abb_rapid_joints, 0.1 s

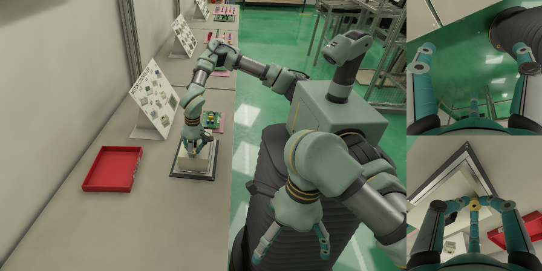R joints 110 27 -117 105 -100 81 -147, 478 -120 113, 0 0 -100, 97 25 0, 20, tips 0 -18 145, 15 9 146, -16 9 145. L joints 149 77 -113 122 -119 147 -101, 299 397 311, 0 0 -100, 0 -100 0, 142, tips 0 82 147, 71 -41 147, -71 -41 147. Torso joints 358. Base. Camera 504 694 823, -7 -79 -61, -100 7 1
T_ROB_R: MoveAbsJ [110.0,27.2,-117.1,105.0,-99.9,81.5,-146.7], vmax, fine, tool0;
T_ROB_R: g_MoveTo 19.9;
T_ROB_R: Set_thumb [0.0,-17.5,145.5];
T_ROB_R: Set_index [15.4,9.0,145.5];
T_ROB_R: Set_middle [-15.9,9.3,145.3];
T_ROB_L: MoveAbsJ [148.5,76.8,-112.7,121.6,-119.4,146.9,-101.1], vmax, fine, tool0;
T_ROB_L: g_MoveTo 142.1;
T_ROB_L: Set_thumb [0.0,82.0,146.6];
T_ROB_L: Set_index [71.1,-41.0,146.5];
T_ROB_L: Set_middle [-71.1,-41.1,146.5];
Set_torso [357.6];
Set_base [0.0,0.0,0.0];

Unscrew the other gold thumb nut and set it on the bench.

T_ROB_R: MoveAbsJ [110.2,27.1,-117.1,104.9,-99.6,81.7,-147.7], vmax, fine, tool0;
T_ROB_R: g_MoveTo 5.1;
T_ROB_R: Set_thumb [0.0,0.3,135.6];
T_ROB_R: Set_index [-7.0,-6.6,130.0];
T_ROB_R: Set_middle [7.1,-2.6,130.5];
